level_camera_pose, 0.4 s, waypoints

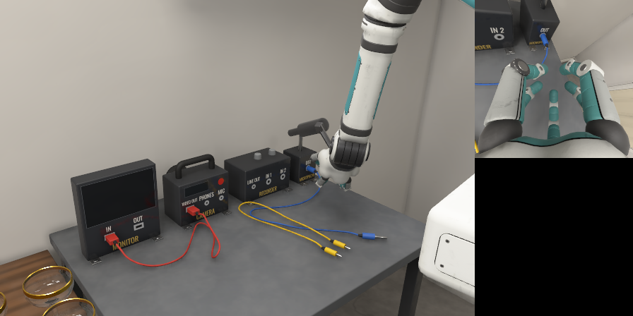R 261 472 1062, 8 57 82, 89 33 -31, 42, tips 0 -29 147, 28 -9 147, 17 24 147, -17 23 147, -28 -9 147. Base. Camera 573, 0 38 92, 100 -1 0
R565618515508557582589533469042t500500500i500500500m500500500r500500500l500500500 B500500500

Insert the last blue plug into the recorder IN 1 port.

R565618502543562566563532429042t500499500m500501500r500501500
